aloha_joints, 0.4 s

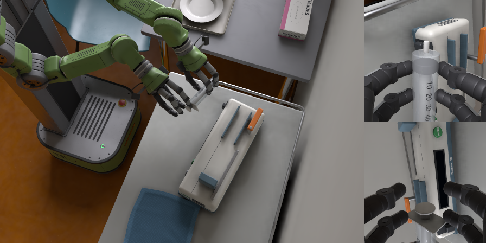R joints -27 -8 11 107 -27 -76 -107, 581 -137 1036, 85 -33 -41, -38 16 -91, 41, tips 18 -29 147, 18 29 147, -18 29 147, -18 -29 147. L joints -23 -8 67 47 157 78 -21, 637 -36 1033, 59 -24 -77, 72 -29 64, 23, tips 18 19 145, 18 -19 146, -18 -19 146, -18 19 146. Torso joints 815. Camera 786 -641 2199, -15 37 -92, 94 34 -2
[-0.406, -0.140, 1.175, 0.812, 2.736, 1.367, -0.359, 0.18, 0.018, 0.019, 0.145, 0.018, -0.019, 0.146, -0.018, -0.019, 0.146, -0.018, 0.019, 0.146, -0.467, -0.143, 0.199, 1.870, -0.476, -1.333, -1.874, 0.33, 0.018, -0.029, 0.147, 0.018, 0.029, 0.147, -0.018, 0.029, 0.147, -0.018, -0.029, 0.147, 0.815]

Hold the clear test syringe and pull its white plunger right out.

[-0.406, -0.142, 1.176, 0.814, 2.736, 1.368, -0.359, 0.06, 0.018, -0.004, 0.135, 0.018, 0.014, 0.128, -0.018, 0.014, 0.128, -0.018, -0.014, 0.129, -0.438, -0.119, 0.191, 1.833, -0.479, -1.289, -1.893, 0.33, 0.018, -0.029, 0.146, 0.018, 0.029, 0.147, -0.018, 0.029, 0.147, -0.018, -0.029, 0.147, 0.815]
